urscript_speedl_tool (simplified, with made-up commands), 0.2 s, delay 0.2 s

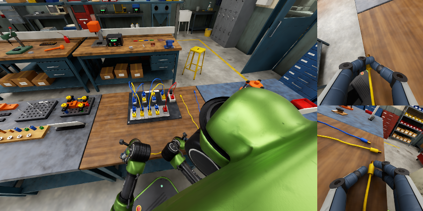R 237 716 286, 89 43 14, 32 -37 -87, 14, tips 0 -15 145, 12 16 147, -12 16 147. L -207 670 197, -62 78 -12, 15 26 95, 0, tips 0 8 144, 12 1 143, -12 -13 148. Base. Head -38 48. Camera 733, 0 75 66, 100 0 0

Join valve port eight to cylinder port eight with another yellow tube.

right: speedl(in_tool([0.003, -0.001, -0.002, 0.00, 0.00, 0.00]), a=5)
right: rq_move(243)
right: set_thumb([0.000, 0.027, 0.000])
right: set_index([0.000, -0.029, 0.000])
right: set_middle([0.000, -0.025, -0.004])
left: speedl(in_tool([0.000, 0.000, 0.000, 0.00, 0.00, 0.00]), a=5)
left: rq_move(255)
left: set_thumb([0.000, 0.003, 0.005])
left: set_index([0.000, 0.000, 0.000])
left: set_middle([0.000, 0.000, 0.000])
set_base([0.000, 0.000, 0.00])
set_head([0.00, 0.00])
